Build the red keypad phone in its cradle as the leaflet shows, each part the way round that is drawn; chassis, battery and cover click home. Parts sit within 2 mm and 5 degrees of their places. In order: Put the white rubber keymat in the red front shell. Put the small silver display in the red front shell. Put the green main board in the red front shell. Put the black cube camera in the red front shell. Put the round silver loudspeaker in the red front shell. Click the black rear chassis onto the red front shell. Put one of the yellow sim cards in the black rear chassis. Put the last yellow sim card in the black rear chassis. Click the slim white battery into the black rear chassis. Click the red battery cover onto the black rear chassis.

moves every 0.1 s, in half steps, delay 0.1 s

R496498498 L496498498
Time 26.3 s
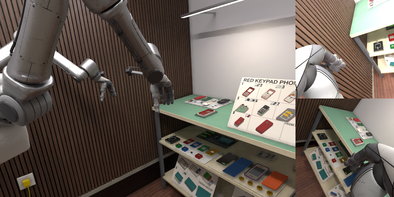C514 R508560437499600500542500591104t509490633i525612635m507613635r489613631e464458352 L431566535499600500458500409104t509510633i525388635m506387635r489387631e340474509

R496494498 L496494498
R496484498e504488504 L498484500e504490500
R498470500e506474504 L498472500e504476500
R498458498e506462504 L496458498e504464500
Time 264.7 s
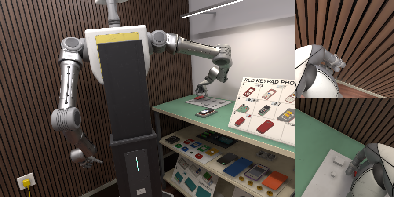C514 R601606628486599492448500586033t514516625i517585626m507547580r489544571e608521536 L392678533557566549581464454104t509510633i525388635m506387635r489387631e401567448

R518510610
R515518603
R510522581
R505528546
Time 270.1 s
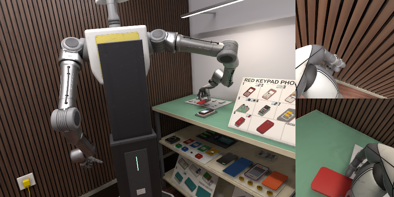C514 R597608594483598490448500585026t515521623i517579624m507548568r489546561e607516510 L392678533557566549581464454104t509510633i525388635m506387635r489387631e401567448

R480502388496500504500
R480504388496498504500
R481504394498498504500
R485506407498500504500
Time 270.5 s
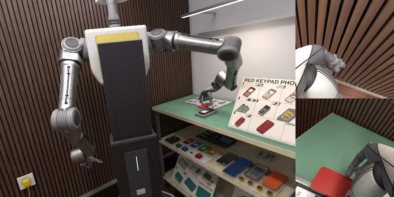C514 R593608570481597488447500585026t515521623i517579624m507548568r489546561e602511492 L392678533557566549581464454104t509510633i525388635m506387635r489387631e401567448

R488510439
R494514472
R496510494
hold
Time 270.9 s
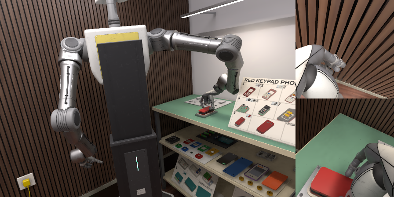C514 R591611559479597488447500585026t515521623i517579624m507548568r489546561e597511482 L392678533557566549581464454104t509510633i525388635m506387635r489387631e401567448

hold
hold
hold
hold
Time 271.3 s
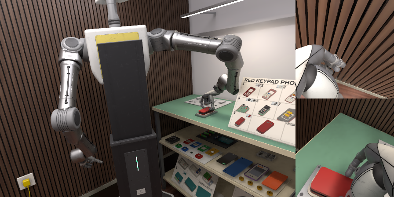C514 R591611559479597487447500585026t515521623i517579624m507548568r489546561e597511482 L392678533557566549581464454104t509510633i525388635m506387635r489387631e401567448

R498500504
hold
R498498504
hold
hold
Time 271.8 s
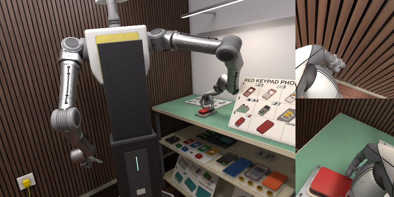C514 R591611559479597487447500585026t515521623i517579624m507548568r489546561e597511483 L392678533557566549581464454104t509510633i525388635m506387635r489387631e401567448

hold
R496502502
R496504502e498508500
R496506502e498508500
R496506502498500500500e498506500
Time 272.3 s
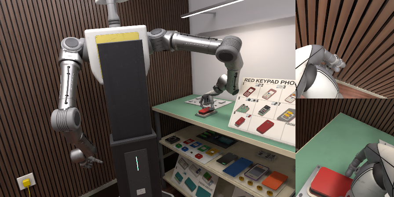C514 R591611560479597487447500585026t515521623i517579624m507548568r489546561e597511483 L392678533557566549581464454104t509510633i525388635m506387635r489387631e401567448

hold
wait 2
R496500502
R496502502
R498504502
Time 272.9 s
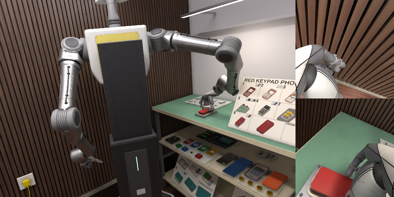C514 R590612560479597487447500585026t515521623i517579624m507548568r489546561e597512483 L392678533557566549581464454104t509510633i525388635m506387635r489387631e401567448

R498506502500500498500
R498506502
R498504502
R498504502
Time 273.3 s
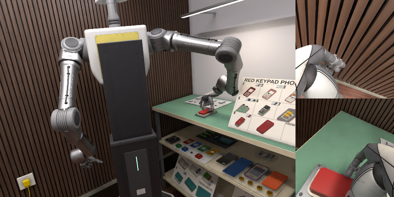C514 R590613560480597487447501585026t515521623i517578623m507548568r489546561e597513483 L392678533557566549581464454104t509510633i525388635m506387635r489387631e401567448

hold
hold
Rt502507499i501494499r500501500
R498498502t500502500i500498500r500501500
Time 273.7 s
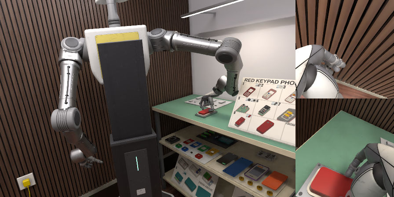C514 R591614560480597487447501585026t515521623i517578624m507548568r489546561e597513483 L392678533557566549581464454104t509510633i525388635m506387635r489387631e401567448

Rt500499500i500501500r500499500
Rr500499500
Rt500498500i500502500
R498496502t500497500i500503500m500499502r500499502
R498488502t499497501i499505501m500499506r500499506
R498482500m500498508r500498507
R496486500m500500507r500499506
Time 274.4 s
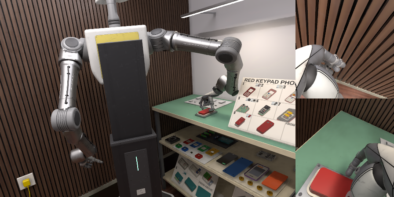C514 R591613560480597487447501585030t514518623i517582624m507547571r489545563e597512483 L392678533557566549581464454104t509510633i525388635m506387635r489387631e401567448

Rm500500506r500499505
Rm500501504
hold
Rt500502498i500498499r500500501
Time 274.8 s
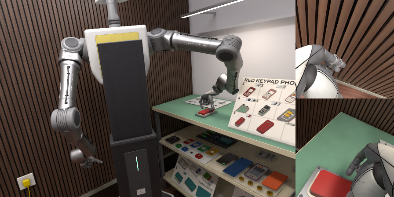C514 R590611560480597487447501585032t514517624i516584625m507547579r489543570e597511483 L392678533557566549581464454104t509510633i525388635m506387635r489387631e401567448

R500500500502500496500t501505498i501494499
R500500500505500492500t501508499i501491499
R500502498507500490500t502510500i502490500
R498502500507500490500t501508500i501489500
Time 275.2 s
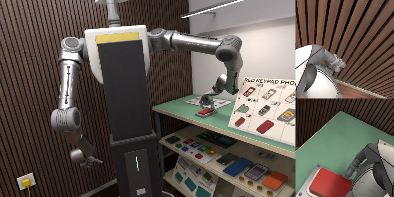C514 R591611560483598489447501585023t515523622i517577624m507547580r489543571e596511482 L392678533557566549581464454104t509510633i525388635m506387635r489387631e401567448

R498502500504500494500t501505500i501495500
R498500502502500498500t500504500i500495500
R500504502t501504500
R498508502t501505500i500497500
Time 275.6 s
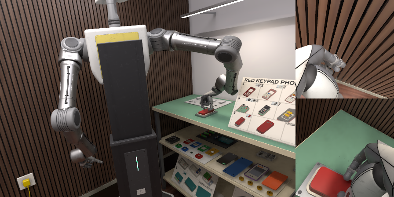C514 R591612560486599492447500585012t516530622i518569624m507547580r489543571e595512480 L392678533557566549581464454104t509510633i525388635m506387635r489387631e401567448

R498508500t500504499i500496499
R498504502t501509497i502490496m500500498r500501498
R498504500t500502500i500498500m500500501r500501500
R496504502t500499501i500502501m500500501r500500501
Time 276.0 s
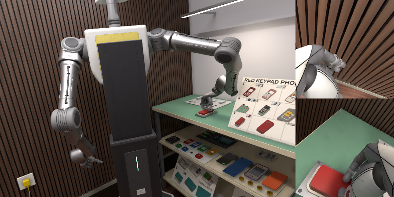C514 R591614559486599492447500585001t518537621i519563622m507547579r489544570e595513480 L392678533557566549581464454104t509510633i525388635m506387635r489387631e401567448

R498502502i499505502
R498504502i499505502
Rt499496501i499505502
Rt499495502i499506503
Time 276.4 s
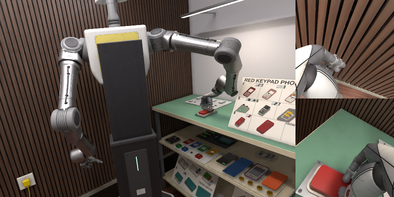C514 R591614560486599492447500585002t518537621i519564622m507547580r489543572e595513480 L392678533557566549581464454104t509510633i525388635m506387635r489387631e401567448

R498496500i498506503
R496486500t499495502i498507503
R496480502t499496502
R496478502t500501500i500501500
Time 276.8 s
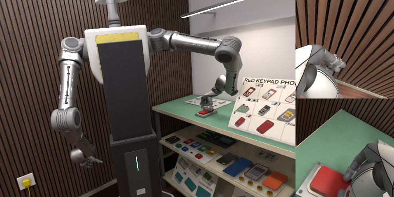C514 R591612559486599492447500585009t517533623i518570625m507547580r489543572e595512480 L392678533557566549581464454104t509510633i525388635m506387635r489387631e401567448

R498484500i500497499
hold
R498498502t500501499
Ri500498499
R498496502t500499499i500500499
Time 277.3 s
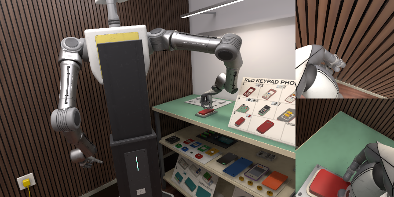C514 R591610559486599492447500585007t517534623i518568624m507547580r489543572e595510479 L392678533557566549581464454104t509510633i525388635m506387635r489387631e401567448

R498480502t499495500i499504500e495496490
R498462502t499492500i499508500e484504477
R495450508500500498500t499490500i499510500e478510472
R493444518t498489500i499511500e481510479
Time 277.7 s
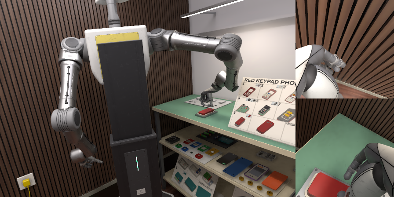C514 R591605560487599492448500585015t516529622i517573624m507547580r489543572e594510477 L392678533557566549581464454104t509510633i525388635m506387635r489387631e401567448

R492442529502500496500t498489503i499511503e491506489
R489442535502500496500t497489506i499511507e496504496
R490446533502500496500t497488509i500508508e498502498
R490456525502500496500t497489509i500509508
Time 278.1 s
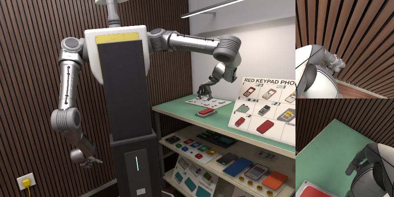C514 R589593565490599493448500585036t513515627i516588629m507547580r489543572e591511474 L392678533557566549581464454104t509510633i525388635m506387635r489387631e401567448

R493474514t498490506i500507505e500498500
Ri500507502
R496498504i500504501
hold
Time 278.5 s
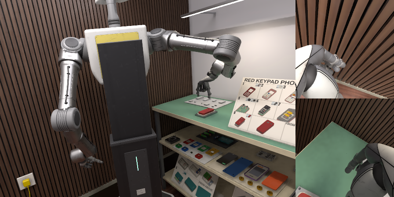C514 R589589568491599494448500585052t511504634i516597635m507547580r489543572e591510474 L392678533557566549581464454104t509510633i525388635m506387635r489387631e401567448

R498500502
hold
hold
hold
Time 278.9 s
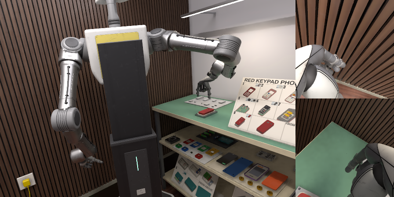C514 R589589568491599494448500585054t511503634i516599636m507547580r489543572e591510474 L392678533557566549581464454104t509510633i525388635m506387635r489387631e401567448

hold
hold
hold
hold
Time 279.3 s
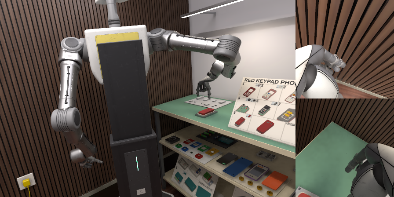C514 R589589568491599494448500585054t511503634i516599636m507547580r489543572e591510474 L392678533557566549581464454104t509510633i525388635m506387635r489387631e401567448

done
